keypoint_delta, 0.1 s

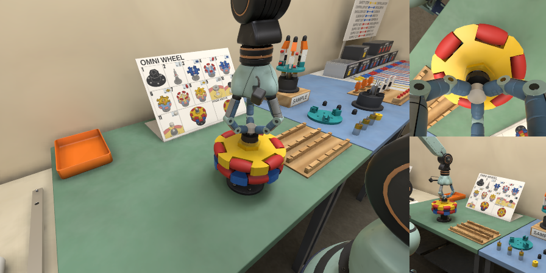R 100 221 393, 4 100 1, -79 2 61, 18, tips 0 -18 132, 14 8 131, -14 8 132. Base. Camera 376, -1 51 86, 100 2 0

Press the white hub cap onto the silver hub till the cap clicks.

R500507500487500509511499491t500512493i485491490m516491488
